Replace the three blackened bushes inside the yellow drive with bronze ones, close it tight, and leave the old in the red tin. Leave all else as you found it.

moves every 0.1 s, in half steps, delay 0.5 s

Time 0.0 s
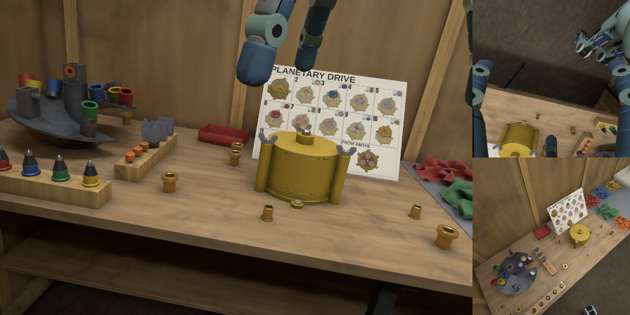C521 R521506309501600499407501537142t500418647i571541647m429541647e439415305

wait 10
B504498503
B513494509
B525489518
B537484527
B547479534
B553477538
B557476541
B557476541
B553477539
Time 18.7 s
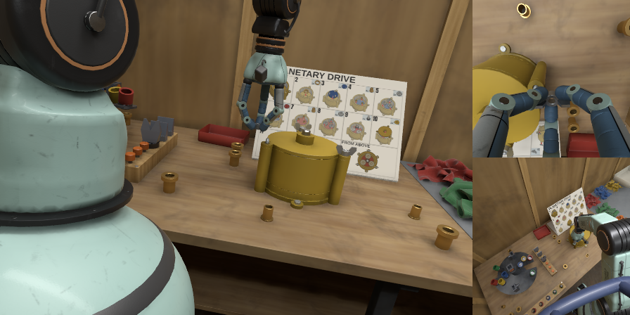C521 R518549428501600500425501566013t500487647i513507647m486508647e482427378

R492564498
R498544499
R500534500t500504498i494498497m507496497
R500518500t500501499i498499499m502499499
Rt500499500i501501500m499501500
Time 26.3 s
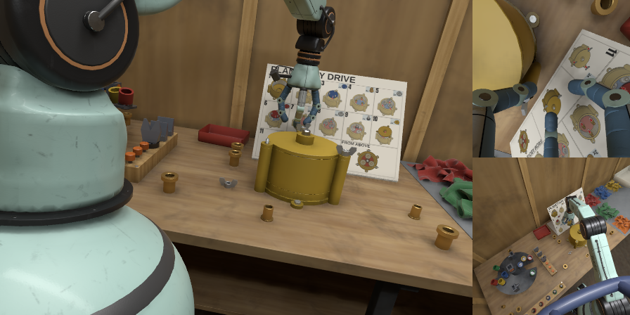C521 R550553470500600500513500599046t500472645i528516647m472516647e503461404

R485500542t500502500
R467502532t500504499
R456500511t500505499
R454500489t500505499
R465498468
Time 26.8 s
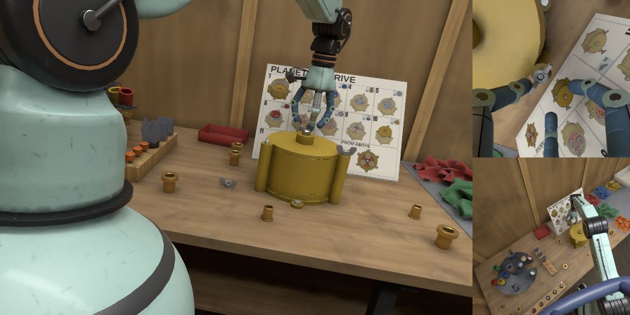C521 R559553469499600500513500599052t500464647i528516647m472516647e508467404

R483500455
R510500455t500497501
R532500465t500495501
R543500487t500495501
R545500508t500495501
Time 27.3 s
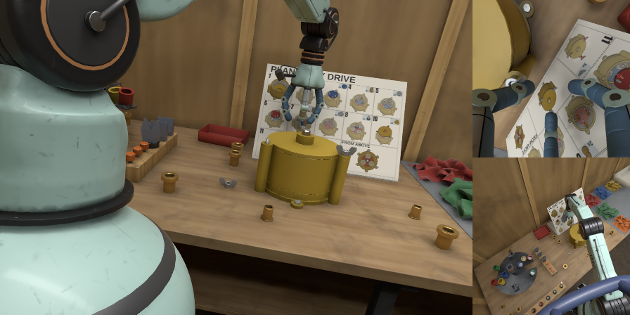C521 R552553474500600500513500599048t500469646i528516647m472516647e504466406

R534502529
R516500542
R491500543
R472500535t500504499
R458500516t500505499
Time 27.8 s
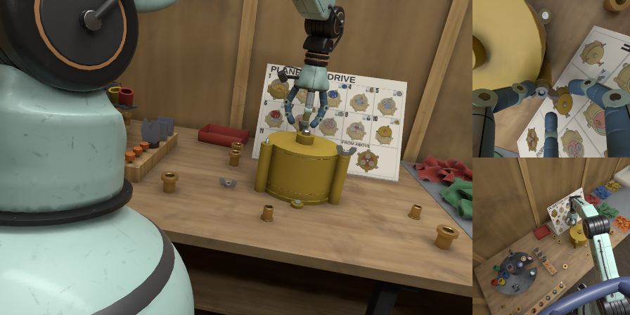C521 R555553466500600500513500599049t500468647i528516647m472516647e505461402

R451502495t500504499
R460498472t500503500
R479500458
R505500455t500498501
R526500464t500495501
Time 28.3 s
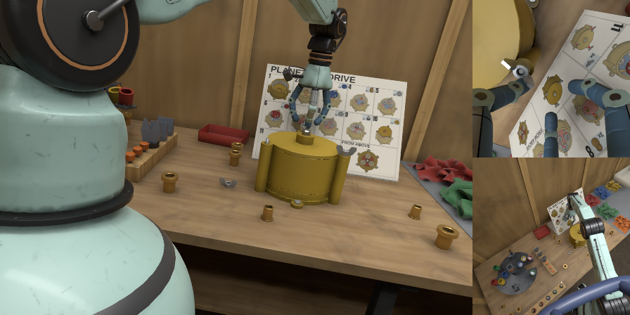C521 R557553475500600500513500599052t500464647i528516647m472516647e507471407

R539500482
R546500502t500495501
R539500525t500497500
R523500542
R497500544
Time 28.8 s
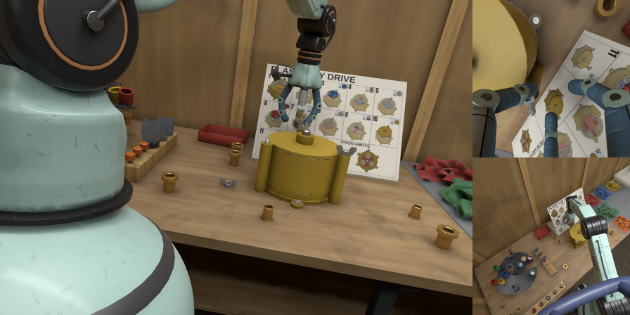C521 R550553468500600500513500599046t500472646i528516647m472516647e503460403

R476500537t500504499
R460500520t500505499
R452502502t500505499
R459500479t500504500
R473500461
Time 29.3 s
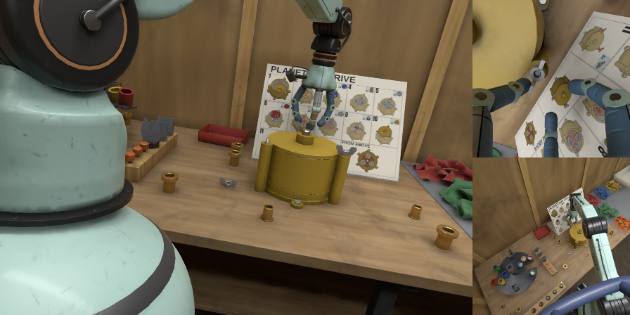C521 R559553470499600500513500599052t500463647i528516647m472516647e508468405

R495500459t500498501
R513498466
R523500478t500498500
R524500488
R513502489
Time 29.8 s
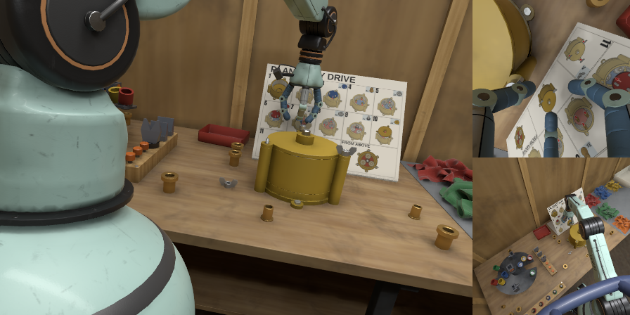C521 R551553474500600500513500599047t500470646i528516647m472516647e504465406

R501504485
R495504484
R496504486
R498504490
hold
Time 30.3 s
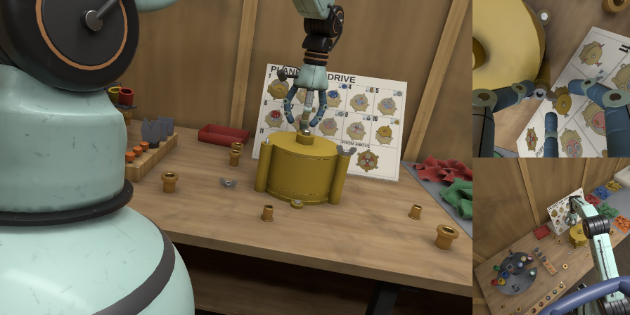C521 R554553466500600500513500599049t500468646i528516647m472516647e504460402

hold
hold
R499502502t500504500i495497499m505497499
hold
R502502501t500504500i495497500m505497500
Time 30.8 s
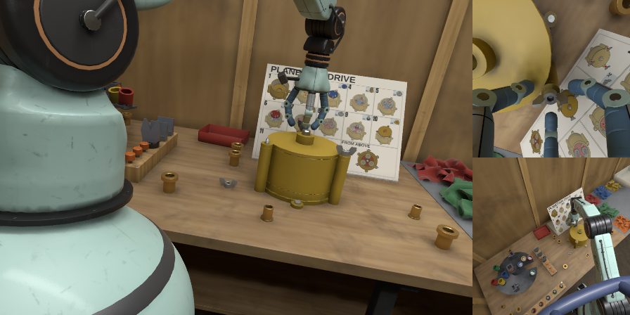C521 R553554462500600500513500599049t500467646i528516647m472516647e504457400

Rt500504500i496498500m504498500
Rt500504500i496498500m504498500
Rt500504500i496498500m504498500
Rt500504500i496498500m504498500
Rt500504500i496498500m504498500
Rt500504500i496497500m504498500
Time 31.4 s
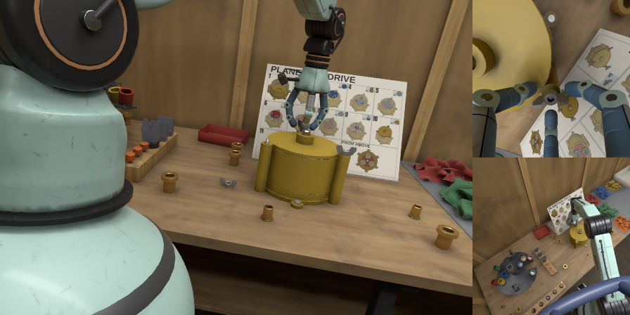C521 R554554462500600500513500599039t500472646i524514647m476514647e504457400

Rt500504500i496497500m504498500
Rt500505500i495497500m504497500
Rt500499500i499500500m504497500
R500500500m504497500
Rm505498500
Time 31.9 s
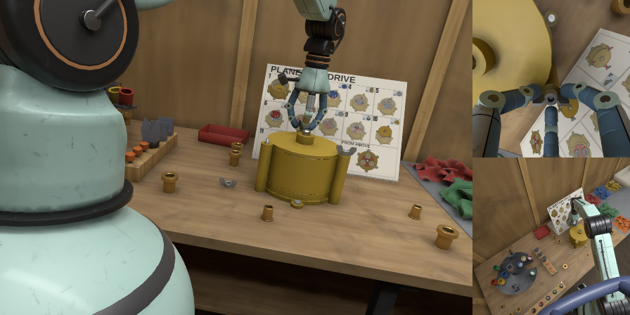C521 R554554462500600500513500599027t500478646i518511647m482511647e504458400

Rt500501500i497499499m502499499
Rt500506498i493497497m505497497
R500500500498498499500t500507498i491496496m506496496
R500500500500486500500m507496496
R500500500500472500500t500503499i495498498m504498498
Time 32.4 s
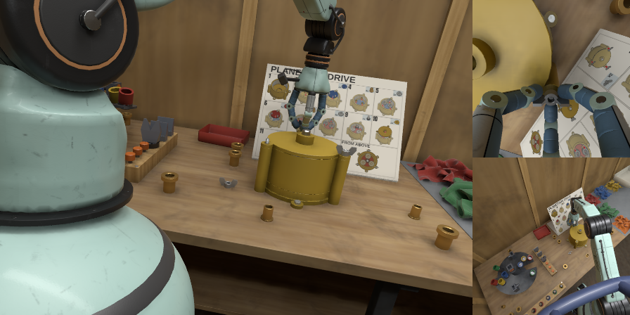C521 R553554462500600500513500599021t500479647i516509647m487507647e504457400

R500498500500452500500m505498497
R500496500501434498500
R500490500503434499500i495499498
R498480499500442500500i494499498m506496497
R488468496t500503499i493499498m507496497
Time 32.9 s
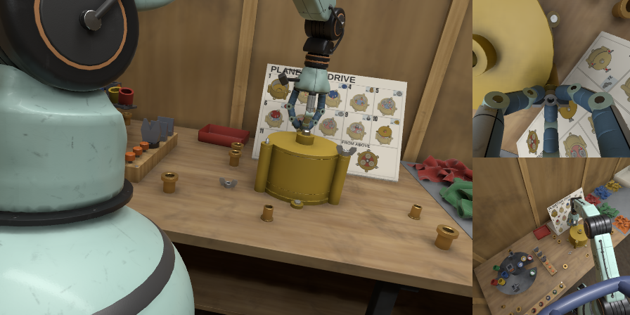C521 R553554462500600500506500600016t500482646i514507646m487507646e504458401

R472462492500500500500
R443474484500524500500t500502499i495500498m507497497
R414490475500538500500i496499498m505498497
R392498468499548502500
R383504465497554501500i495499498m506497497
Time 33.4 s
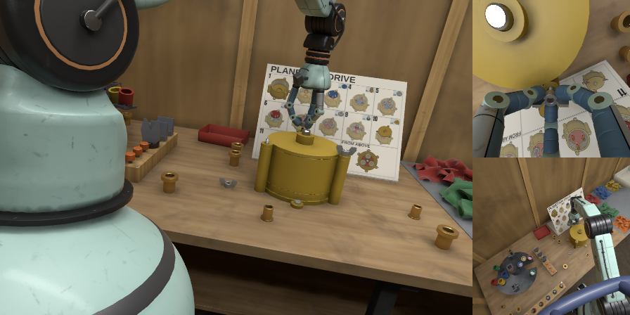C521 R553551462500600500455500589015t500483646i514506646m487507646e504456400

R389524467497558501500t500503499i495498498m507496497
R407550471499558502500i494498498
R426582477499558502500
R444602482498554499500
R456604486500550500500m508497497
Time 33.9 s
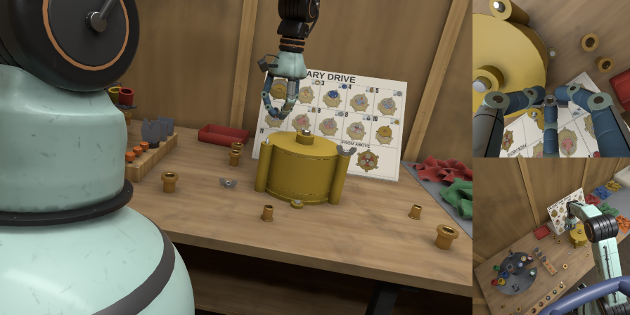C521 R532547456500600500484500599015t500483646i513506646m487507646e493443395

R461592488500544500500
R473574491500530500500
R487558495500516500500
R496542498
R498532499t500502499i497499498m505498497
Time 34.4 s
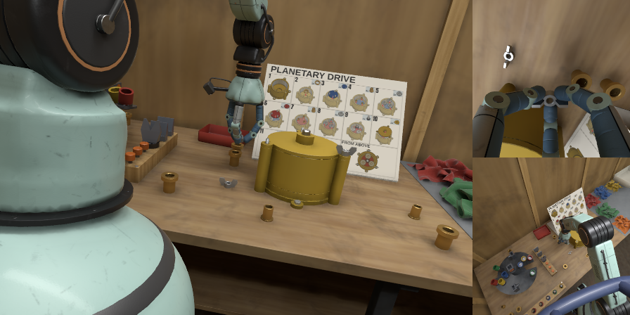C521 R511566450501600500535500594015t500483646i513506646m487507646e484440396

R500518500t500501499i499500499m502499499
Rt500499500i501501500m499501500
Rt500497500i502502500m497502500
Rt500494500i504503500m496503500
Rt500489501i511507500m488507500
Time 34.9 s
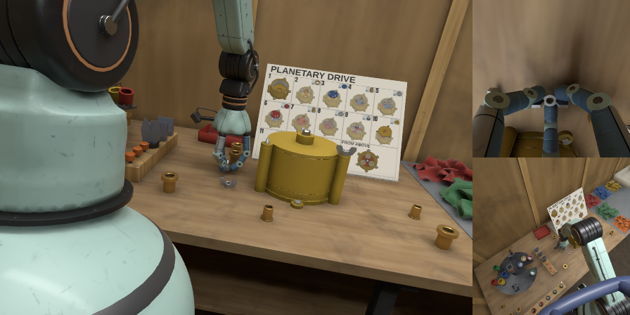C521 R506583448501600499553500585015t500483646i513506646m487507647e485449404

Rt500492501i509506501m490506500
Rt500496501m494504500
hold
Ri501501500
hold
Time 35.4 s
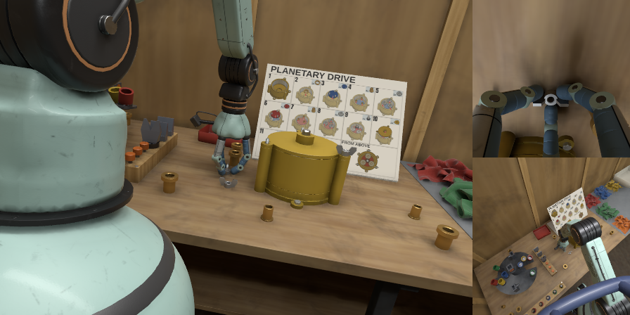C521 R506585448500600500552500585023t500478646i516508646m483509647e485451405

hold
R500488500
R500472500t500499500i500501500
R503450499500504500500
R506432497500514500500i501501500m499500500
R517412493500532500500t500499500
R525400491499548502500t500499500m499501500
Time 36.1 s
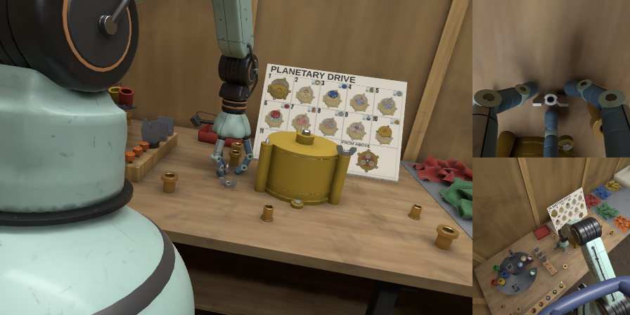C521 R506585448500600500552500585040t500472647i524513647m476514647e485451405

R533388488499560502500t500499500m499501500
R537390486500564500500t500499500i501501500m499501500
R551410480500564500500t500499500
R570440474497562501500t500498500i502501500m499501500
R593470465497562501500
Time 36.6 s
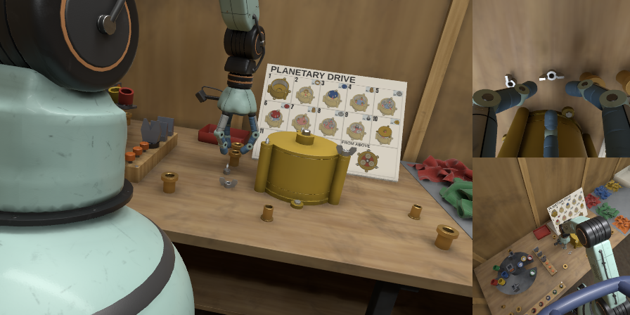C521 R509567447501600500566500575042t500471647i525514647m475514647e483441397

R610490458498564499500m499501500
R615502454500564500500
R615502454500564500500t500499500i501501500m498500500
R615504452498564499500m499500500
R609506456498560499500t500499500m499500500
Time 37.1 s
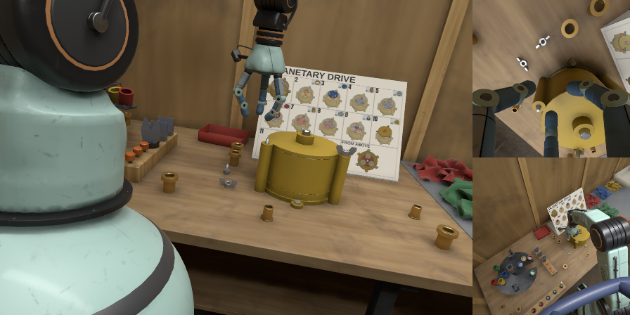C521 R523543441500600500597500526045t500469647i526515647m474515647e483431384

R597506461499554497500i501500500
R580504468499544497500
R555502477499530497500
R532502487500518500500
R514500494500508500500
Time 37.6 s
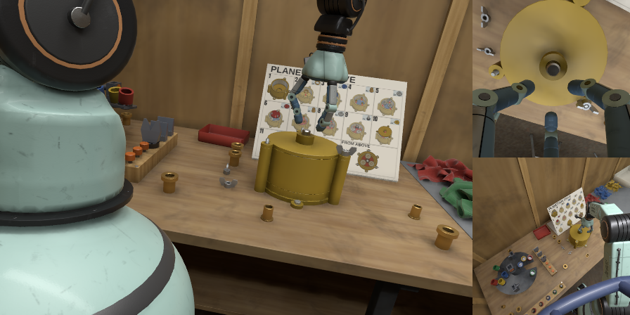C521 R554544429499600500594501467048t500468647i528516647m472516647e497435382

hold
hold
hold
R506502492
R515502481
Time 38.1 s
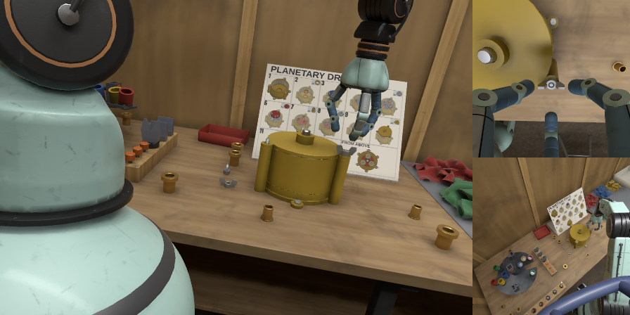C521 R570544422499600500579501439049t500468647i528516647m472516647e507440380

R528506465
R535512455
R528526463501500498500
R516538479
R506538492
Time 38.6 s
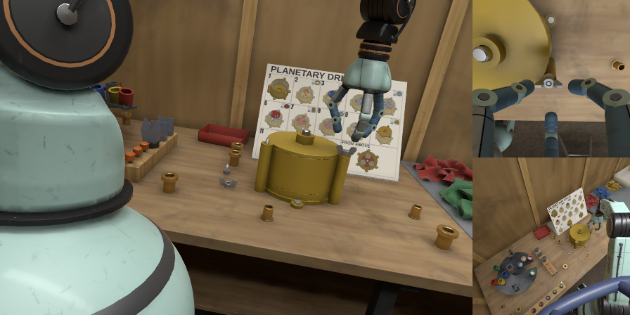C521 R571544421499600500579500439049t500468647i528516647m472516647e508441380

R503528499
R500516500
hold
hold
hold
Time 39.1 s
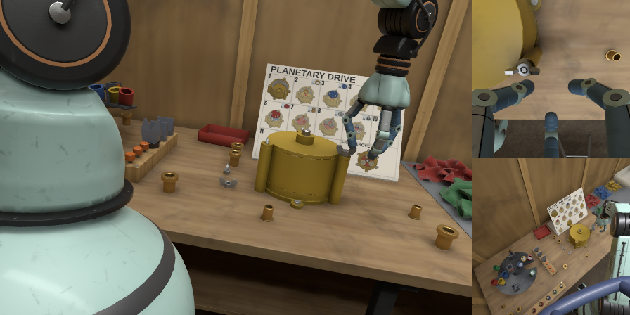C521 R577551413500600500579500439049t500468647i528516647m472516647e513443377

R508500506
R517500511
R516500513
R512498515
R507500517t500499500
R504500518
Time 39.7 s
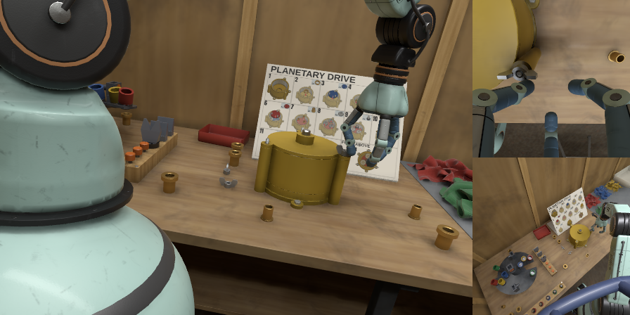C521 R577554413500600500579500439049t500468647i528516647m472516647e514444378

R500500522t500498500
R494500529
R479500527t500497501
R464500522t500496501
R456500502
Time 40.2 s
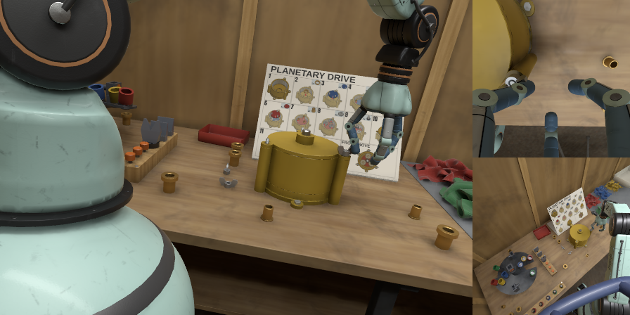C521 R581554416500600500580500440048t500469646i528516647m472516647e516447380

R460500481t500496501
R477500463
R495500454
R519498460
R537500472
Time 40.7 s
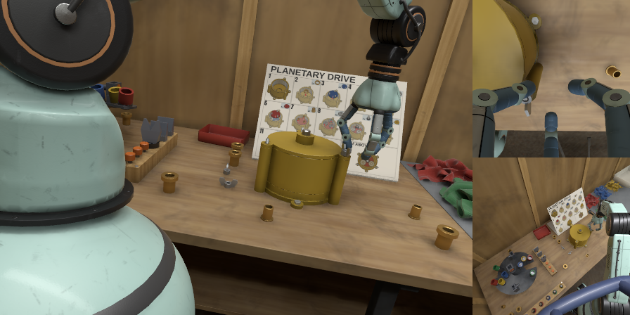C521 R577553422500600500579500439048t500469646i528516647m472516647e514447382

R546500495t500504499
R544500516
R531500541t500506499
R510500550t500505499
R484500544
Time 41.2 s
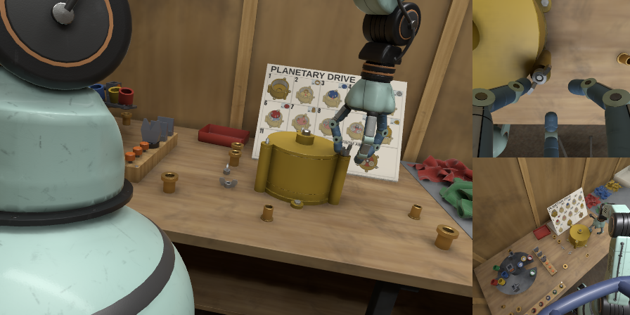C521 R573553414500600500579500439052t500462648i528516647m472516647e511442378

R466500530
R457500509
R457500487t500496501
R470500466t500495501
R489498456
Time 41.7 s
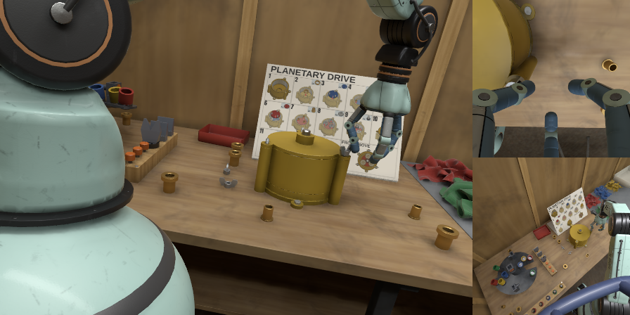C521 R581553419500600500580500440048t500470646i528516647m472516647e516448381

R513498457t500498500
R535500468
R543500491
R546500511t500504500
R534500534t500505500
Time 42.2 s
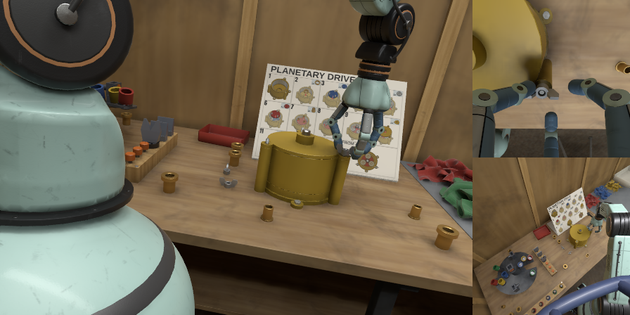C521 R572553419500600500579500439049t500468646i528516647m472516647e511443380

R516502547
R491502547t500502500
R470500536
R457500513t500498500
R455498490t500496500
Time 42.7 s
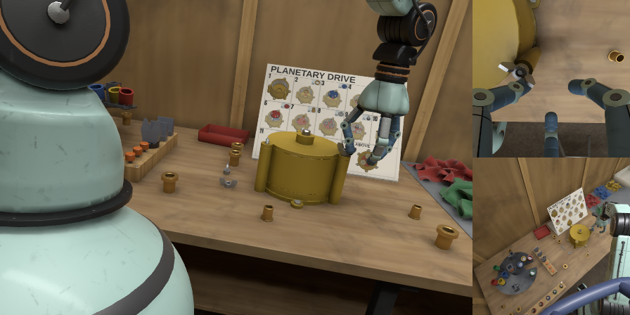C521 R579553413500600500580500440051t500464647i528516647m472516647e515445378

R468498470
R486498459t500496501
R507500456
R529500466
R542500484t500502499
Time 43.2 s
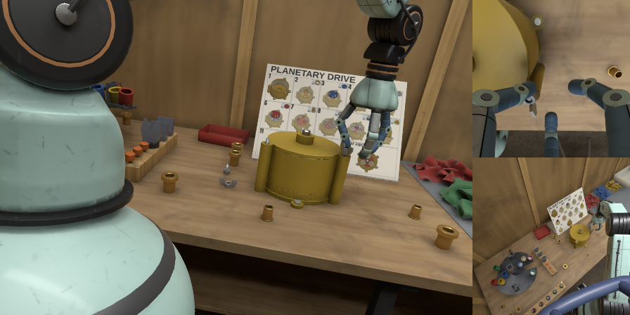C521 R576553422500600500579500439047t500471646i528516647m472516647e513446382

R546502506t500504499
R535500528t500504499
R521500545t500504499
R495500547
R474500541
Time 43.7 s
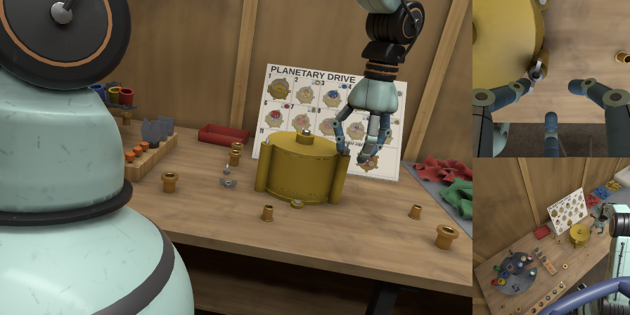C521 R574553413500600500579500439052t500463648i528516647m472516647e512442378

R458500519
R454500496t500497501
R464500474
R480500460t500496502
R504500454t500497501
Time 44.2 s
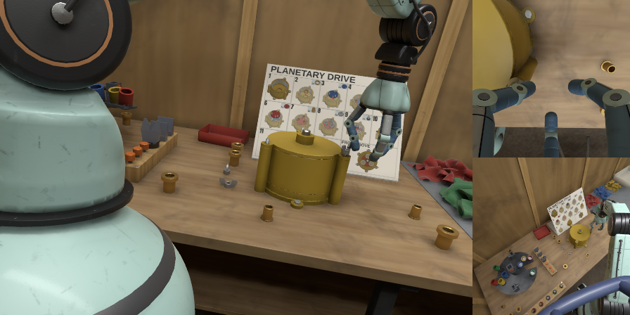C521 R580553420500600500580500439047t500470646i528516647m472516647e516448381

R525498461
R540500480
R546500502t500504499
R540500523t500505499
R527500543t500504499
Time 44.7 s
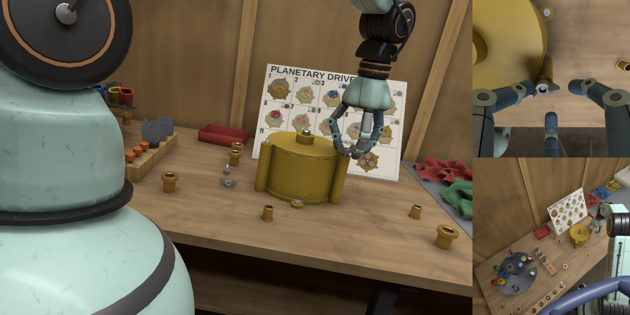C521 R571553418500600500579500439050t500467647i528516647m472516647e510442380

R500500547
R478500538
R466498523t500499500
R466500505
R471500491
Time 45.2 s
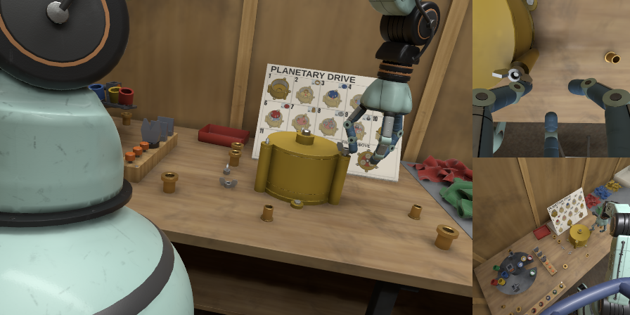C521 R580552414500600500580500440050t500466647i528516647m472516647e515446379

R478500486
R483500493
R488504505
R489506512
R490506511
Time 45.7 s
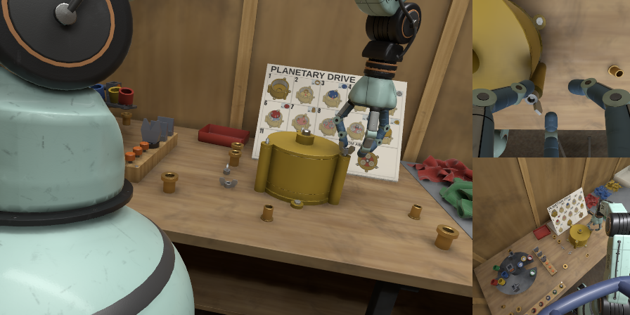C521 R575553422500600500579500439049t500467646i528516647m472516647e513446382

R493504505
hold
hold
hold
Rt500504500i495497500m505497500
